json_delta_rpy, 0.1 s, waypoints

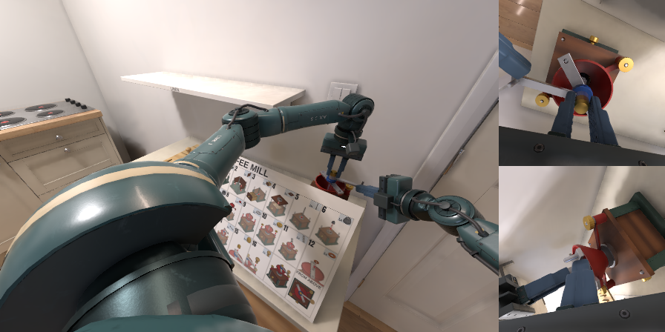R 580 236 188, 25 87 -43, -17 -40 -90, 0. L 562 323 203, 0 1 -100, -49 87 1, 19. Base. Head 57 34. Camera 77 74 550, 45 69 -56, 84 -54 0

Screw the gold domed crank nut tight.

{"right": {"position": {"x": 0.6, "y": -0.5, "z": -0.1}, "rotation": {"roll": 0.0, "pitch": 0.0, "yaw": -0.1}}, "left": {"position": {"x": 0.9, "y": -0.9, "z": 0.7}, "rotation": {"roll": -0.1, "pitch": -0.1, "yaw": 0.5}, "grip": 0.27}, "base": {"forward": 0.4, "left": -0.2, "turn_left": 0.0}, "head": {"pan": -0.2, "tilt": 0.0}}
